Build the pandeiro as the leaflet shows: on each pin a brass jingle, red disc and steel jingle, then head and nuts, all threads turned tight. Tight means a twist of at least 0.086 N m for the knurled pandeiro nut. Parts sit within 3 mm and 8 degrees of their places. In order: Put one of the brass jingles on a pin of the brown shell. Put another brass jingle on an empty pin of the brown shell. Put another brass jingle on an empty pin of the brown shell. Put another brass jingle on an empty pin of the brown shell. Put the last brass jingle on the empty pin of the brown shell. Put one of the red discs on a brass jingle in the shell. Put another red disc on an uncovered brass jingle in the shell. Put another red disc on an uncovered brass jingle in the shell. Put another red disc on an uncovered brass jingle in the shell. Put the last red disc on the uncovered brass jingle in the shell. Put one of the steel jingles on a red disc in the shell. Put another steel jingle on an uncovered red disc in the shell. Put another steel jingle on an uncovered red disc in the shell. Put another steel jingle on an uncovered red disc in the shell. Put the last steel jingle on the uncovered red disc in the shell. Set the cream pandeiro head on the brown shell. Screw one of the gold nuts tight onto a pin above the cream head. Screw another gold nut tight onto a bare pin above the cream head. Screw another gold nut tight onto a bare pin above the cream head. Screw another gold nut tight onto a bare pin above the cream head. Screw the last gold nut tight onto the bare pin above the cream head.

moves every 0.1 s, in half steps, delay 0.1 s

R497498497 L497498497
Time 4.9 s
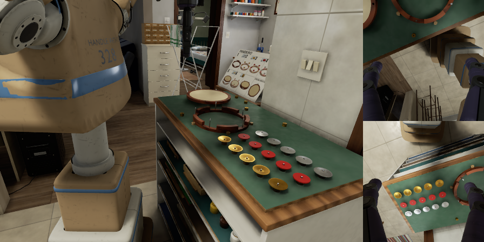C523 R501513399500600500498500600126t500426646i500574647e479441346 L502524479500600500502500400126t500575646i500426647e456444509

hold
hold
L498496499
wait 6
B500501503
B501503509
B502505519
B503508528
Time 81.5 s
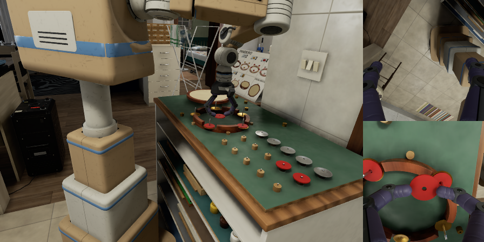C523 R537583455500600500402500479034t500475630i500526630e558490408 L381511542500600500588500453126t500575646i500426647e337423508

R422498611500486500500e468488645
R427496607502486499500i500490496e457478636
R434496595502488499500
R448496572500492500500
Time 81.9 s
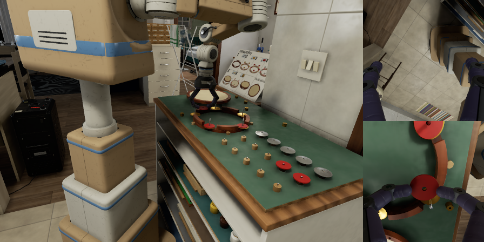C523 R522583477500600500405500470034t500475630i500526630e552489437 L381511542500600500588500453126t500575646i500426647e337422508

R466498546500494500500
R485498519
R495498506
R501498498502500501500
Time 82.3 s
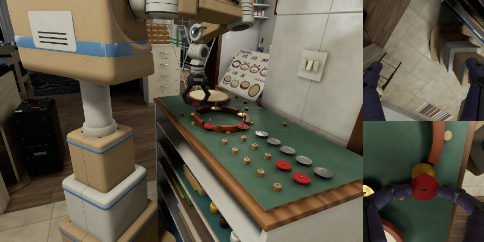C523 R516583486500600500406500467034t500475630i500526630e546489449 L380511542500600500588500453126t500575646i500426647e336423507

hold
hold
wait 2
R499498496
R500498494
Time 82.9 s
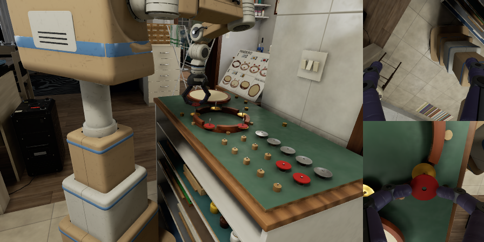C523 R516583486500600500406500467034t500475630i500526630e546489449 L381511542500600500588500453126t500575646i500426647e336423507

hold
hold
hold
R500506500
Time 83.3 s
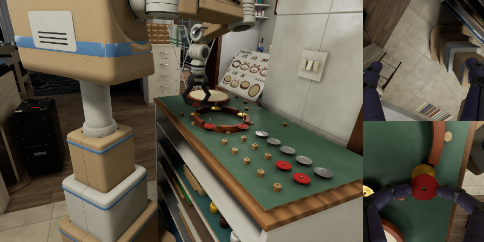C523 R516583485500600500406500467034t500475630i500526630e546489448 L381511542500600500588500453126t500575646i500426647e336423507

R500512500
R500516500
R499516498
R499528498
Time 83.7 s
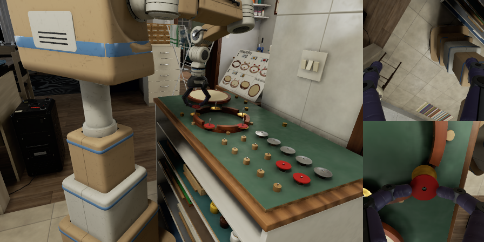C523 R516586486500600500406500467034t500475630i500526630e546491449 L381511542500600500588500453126t500575646i500426647e336423507

R499538498
R499538498
R499526496
R499512496
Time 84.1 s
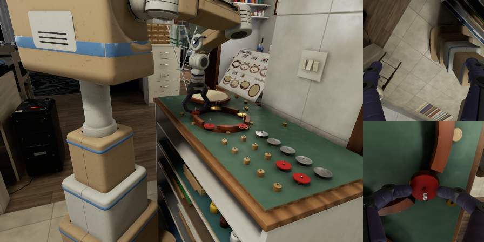C523 R516593486500600500406500467034t500475630i500526630e545495449 L381511542500600500588500453126t500575646i500426647e336423507

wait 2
R499498498
Rt500505497i500492497
Rt500502499i500497499
Rt500499500i500501500
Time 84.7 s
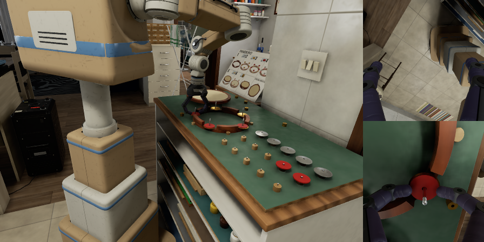C523 R516594486500600500406500467034t500475630i500526631e544497449 L381511542500600500588500453126t500575646i500426647e336423507

Rt500497500i500503500
Rt500496500i500504500
Rt500496500i500502500
Ri500501500
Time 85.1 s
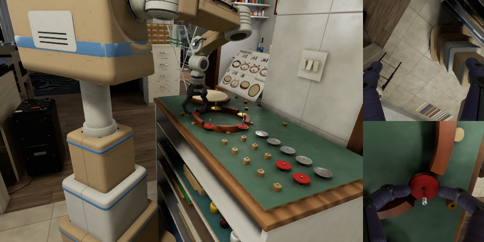C523 R516594486500600500406500467039t500473630i500528631e544497449 L381511542500600500588500453126t500575646i500426647e336423507

hold
R499494498
R499482498
R501468498
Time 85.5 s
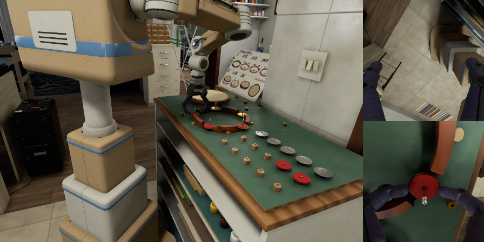C523 R516594486500600500406500467042t500471630i500529631e544496449 L381511542500600500588500453126t500575646i500426647e336423507

R507450488500498500500
R515440473
R532454445500494500500
R548478417498490501500
